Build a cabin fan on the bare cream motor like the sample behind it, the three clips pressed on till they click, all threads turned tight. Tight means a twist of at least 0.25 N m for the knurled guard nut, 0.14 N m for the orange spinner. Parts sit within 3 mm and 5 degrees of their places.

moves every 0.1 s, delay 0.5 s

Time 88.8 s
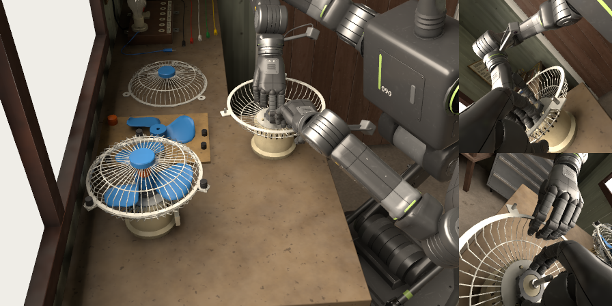C540 R527694517501600500488500401043t512518624i524575625m507576625r491541558l479540552e521642619 L538691492485590541514543411025t515473625i521433625m504433625r488432621l473431609e603689409

R502498499501540501500
R502498499501520501500
Re503492490
hold
hold
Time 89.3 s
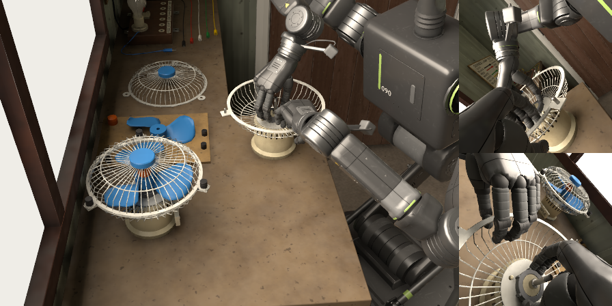C540 R527694517501600499419500441042t513519624i523576625m507576625r490542557l478541552e520628605 L538691492485590541514543411025t515473625i521433625m504433625r488432621l473431609e603689409

hold
Rt501505500i500497500m499496499r500501500
R502497500501498500500t500501500i500499500m500499500r500501500
R502497500501495500500t500499500i500501500m500501500r500499500
R502498500500490501500t500498500i500501500m500501500r500499500
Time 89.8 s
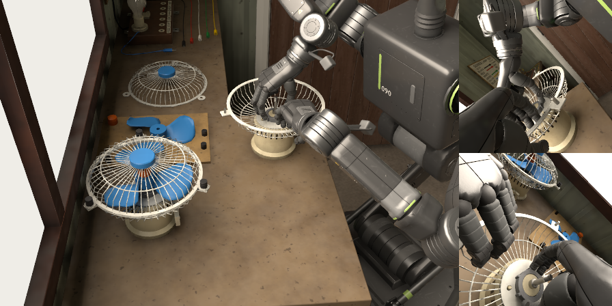C540 R527694517501600499404500473042t513519624i523576625m507576625r490542556l478542551e521621593 L538691492485590541514543411025t515473625i521433625m504433625r488432621l473431609e603689409

R501499500500474500500t500498500i500502500m500502500
R501499500500457500500t500497500i500502500m500503500
R500499501500449500500t501493500i500506500m500507500r500499502l500499501e502537553
R501499501500450501500t502492500i501508500m500507500r500498503l501497503
R500499500500453501500i501506500r500499506l501498505
R501499500499455500500i500501500
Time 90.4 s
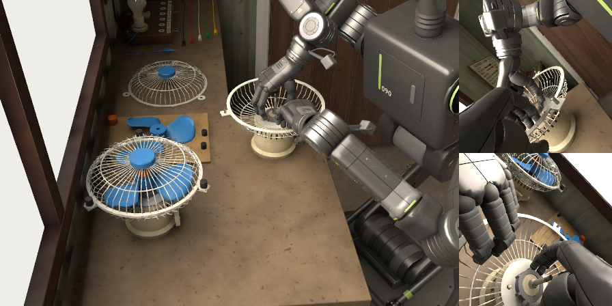C540 R527694517500600500406500467045t513517624i523578625m507577626r490542556l478542551e521622594 L538691492485590541514543411025t515473625i521433625m504433625r488432621l473431609e603689409

R500499500499456500500r500500503l500500502 L502497499
R500498500500455500500m499500500r500500502l500500502e492527503 L503490497
R500499500500454500500r500500502 L505482494
R501500500500452500500r500500502 L508477492501500501500
R501499500499449501500r500500502l500500502 L512474492502501501500
